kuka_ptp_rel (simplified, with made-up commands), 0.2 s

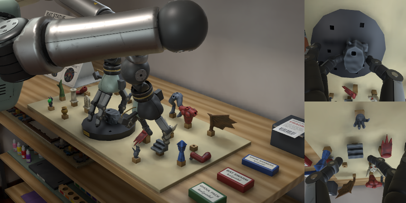R joints 112 56 -123 135 -65 -21 74, 459 -251 82, 34 1 -94, 0 100 1, 54, tips 0 -37 145, 23 102 130, 0 35 146, -23 102 130. L joints 101 8 -111 96 -70 10 -1, 479 -8 62, -2 1 -100, 100 1 -2, 44, tips 0 31 144, 23 -79 145, 0 -30 146, -23 -79 145. Torso joints 712. Base. Camera -264 -1044 638, 61 69 -39, 75 -66 0

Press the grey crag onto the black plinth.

R: PTP_REL {A1 -2.28, A2 -0.80, A3 -0.41, A4 -1.62, A5 1.56, A6 -1.90, A7 -1.22}
R: GRIP(54.4)
L: PTP_REL {A1 -0.21, A2 0.02, A3 -0.13, A4 -0.04, A5 0.13, A6 -0.19, A7 -0.06}
L: GRIP(38.1)
L: SET_thumb({thumb_x 0.0, thumb_y 26.2, thumb_z 9.3})
L: SET_middle({middle_x 0.0, middle_y -39.2, middle_z 18.1})
